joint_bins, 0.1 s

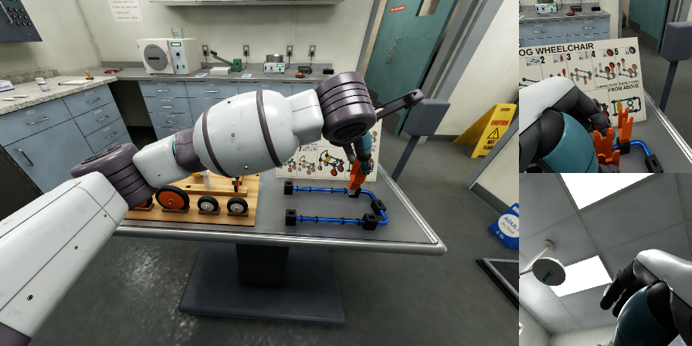R joints 49 27 45 94 141 -72 -54, 599 -557 308, 57 81 13, 0 -16 99, 50, tips 22 23 153, 30 93 155, 6 93 155. L joints 114 15 -71 110 45 -82 98, 705 -241 234, 3 -50 -87, -100 -1 -3, 32, tips 21 -32 153, 33 -83 155, 9 -84 154. Torso joints 291. Base. Head 3 36. Camera 262 5 511, 81 4 -59, 5 -100 0

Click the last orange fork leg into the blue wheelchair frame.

128 128 128 128 128 128 128 109 128 128 128 128 128 128 128 128 128 125 121 125 124 122 128 131 37 128 128 128 128 128 128 128 128 128 128 128 128 128 128 128
